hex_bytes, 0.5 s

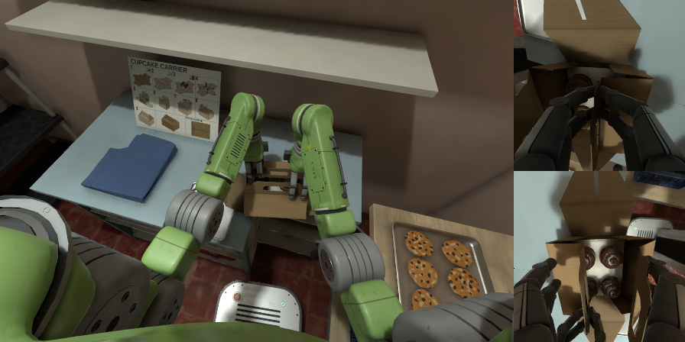R 130 610 368, 0 100 0, -6 0 -100, 124, tips 18 -70 146, 18 70 146, -18 70 146, -18 -70 147. L -2 641 407, 9 98 -19, 6 18 98, 0, tips 18 4 146, 18 -7 147, -18 -8 146, -18 4 146. Base. Head 8 57. Camera 761, 0 84 54, 100 0 0

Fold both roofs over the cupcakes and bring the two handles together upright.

8008008008008008000498008008008008008008008008008008008007D388867C50680484DFFF800800800800800800800800800800800800800800800800800
